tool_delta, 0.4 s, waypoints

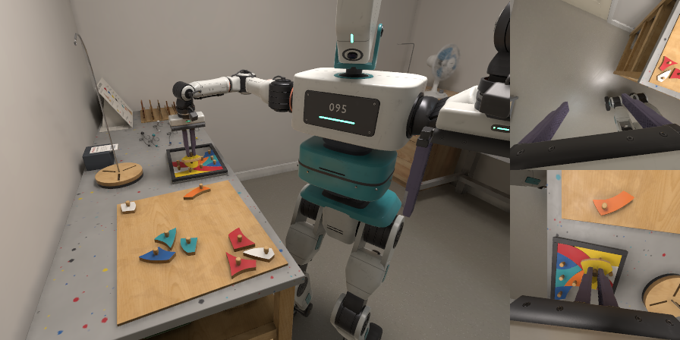R -273 465 1067, -5 99 13, -93 1 -38, 13. L 296 262 328, 0 100 0, -78 0 63, 128. Base. Camera 573, -1 46 89, 100 2 0

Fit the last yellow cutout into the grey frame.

R385528517492498444488 L500500500 B500500500
